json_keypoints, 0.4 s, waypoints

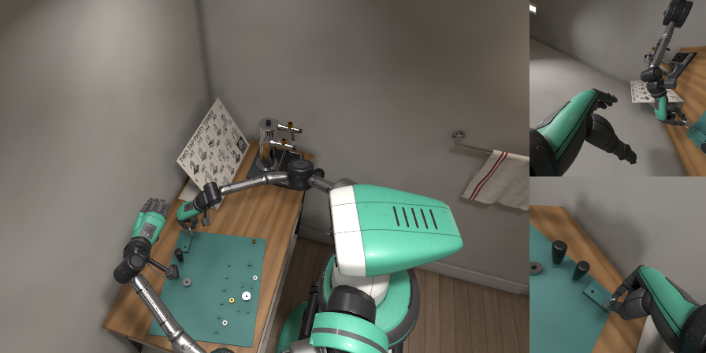R 652 -127 896, 1 0 -100, 95 33 1, 0, tips 15 37 124, 16 55 126, 6 45 64, -10 42 57, -22 42 52. L 643 31 1162, 42 -50 -76, 14 86 -49, 96, tips 15 12 123, 21 -106 124, 4 -106 125, -13 -107 122, -28 -104 102. Base. Camera 169 501 2084, 18 -62 -76, -95 -30 2
{"right": {"points": [650.0, -127.0, 1015.5, 642.1, -130.3, 895.4, 661.0, -123.8, 895.7], "thumb": [15.0, 37.0, 124.3], "index": [16.1, 54.5, 126.2], "middle": [6.2, 44.7, 63.8], "ring": [-10.1, 42.2, 56.6], "little": [-21.9, 41.6, 51.5]}, "left": {"points": [592.9, 90.9, 1252.7, 651.0, 80.4, 1133.2, 634.8, -19.2, 1190.4], "thumb": [15.1, 12.0, 123.1], "index": [21.1, -105.7, 124.2], "middle": [4.0, -106.2, 125.3], "ring": [-12.5, -106.9, 121.5], "little": [-28.1, -104.4, 102.2]}, "base": [0.0, 0.0, 0.000]}

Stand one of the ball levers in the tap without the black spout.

{"right": {"points": [613.1, -213.6, 1061.0, 605.9, -215.8, 940.8, 624.9, -209.7, 941.2], "thumb": [16.0, 46.8, 121.7], "index": [17.6, 45.2, 123.0], "middle": [6.2, 44.9, 63.5], "ring": [-10.2, 42.8, 56.4], "little": [-21.5, 41.8, 51.3]}, "left": {"points": [592.3, 90.4, 1253.0, 650.4, 80.0, 1133.5, 634.2, -19.6, 1190.6]}}
